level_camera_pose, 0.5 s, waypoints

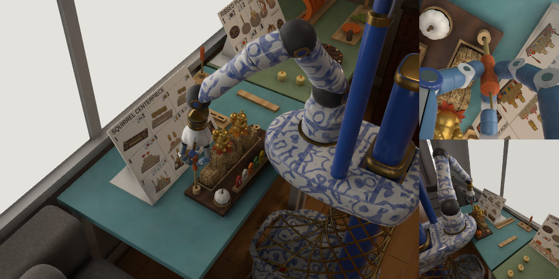R -53 1144 1085, -7 100 -3, -80 -4 60, 13, tips 0 -14 145, 12 7 145, -13 7 145. Base. Camera 1320, 0 70 72, 100 1 0
R487786521493600497420496560013t500500500i500500500m500500500 B500500500

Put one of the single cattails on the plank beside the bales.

R487789521494600497420497560000t500509496i489495494m512493493
